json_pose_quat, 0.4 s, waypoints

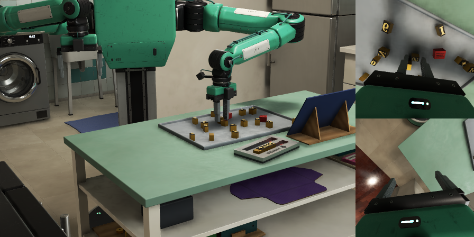R 574 -199 1100, 0 0 -100, 0 100 0, 110. L 459 285 889, 0 0 -100, -58 82 0, 34. Base. Camera 2295 -88 1450, -95 11 -29, 12 99 -2
{"right": {"position": [0.574, -0.199, 1.100], "rotation": [0.001, 0.000, -1.000, 0.001], "gripper": 0.110}, "left": {"position": [0.459, 0.285, 0.889], "rotation": [0.001, -0.303, 0.953, 0.002], "gripper": 0.034}, "base": [0.000, 0.000, 0.000]}

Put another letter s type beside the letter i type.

{"left": {"position": [0.459, 0.284, 0.889], "gripper": 0.000}}
